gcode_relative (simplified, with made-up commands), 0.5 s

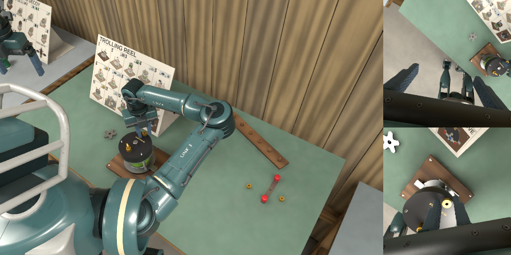R 441 -131 145, 1 0 -100, 43 -90 1, 25. L 438 208 415, -1 0 -100, 0 -100 0, 110. Base. Camera -223 -403 990, 64 9 -77, 11 -99 -3

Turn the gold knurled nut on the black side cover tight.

T1 G91 G1 X0.2 Y0.6 Z0.0 A-0.1 B0.9 C60.1 S25.0
